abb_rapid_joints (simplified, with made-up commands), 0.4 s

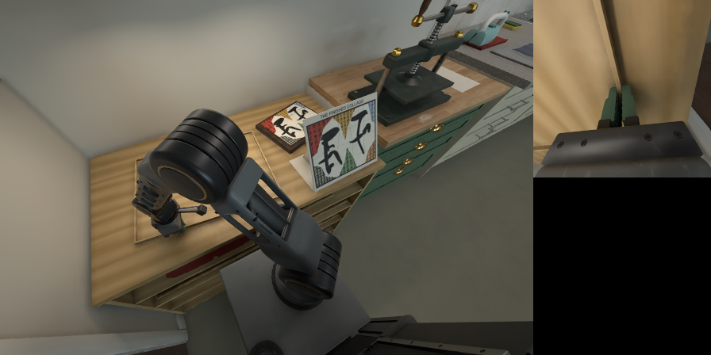R joints -41 31 114 0 36 138, 372 271 19, 0 -1 -100, -99 12 0, 6. Torso joints 448. Base. Head -27 54. Camera 5 133 666, 52 -27 -81, -46 -89 0
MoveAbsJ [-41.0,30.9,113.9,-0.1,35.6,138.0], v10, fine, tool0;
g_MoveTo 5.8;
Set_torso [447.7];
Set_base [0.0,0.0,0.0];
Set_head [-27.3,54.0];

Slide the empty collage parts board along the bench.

MoveAbsJ [-40.5,33.3,109.4,0.3,37.1,138.7], v60, fine, tool0;
g_MoveTo 20.8;
